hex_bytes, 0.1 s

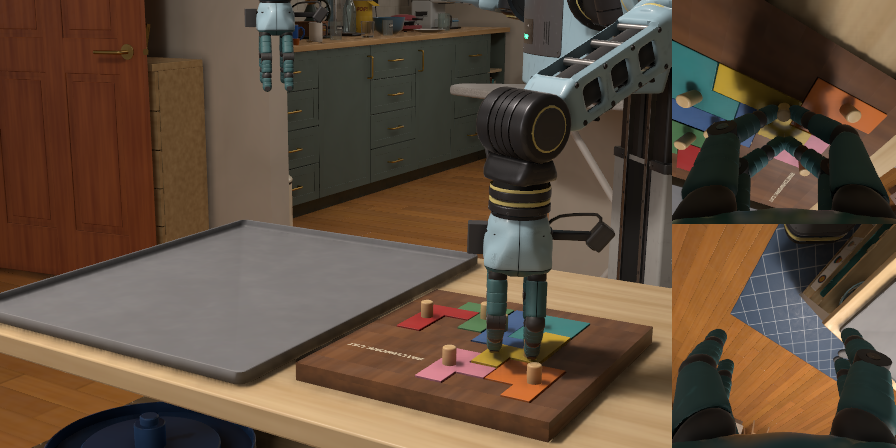R -106 159 1799, -1 100 1, 11 1 -99, 112, tips 19 -66 131, 19 66 131, -19 66 131, -19 -66 131. L 176 350 973, -1 100 4, -14 4 -99, 7, tips 18 11 130, 19 -12 130, -19 -4 128, -19 6 128. Base. Camera 1188, 0 23 97, 100 1 0

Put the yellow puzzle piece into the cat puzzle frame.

8008008008008008000008008008008008008008008008008008008007FD7F97F97FA80E7FCFFF800800800800800800800800800800800800800800800
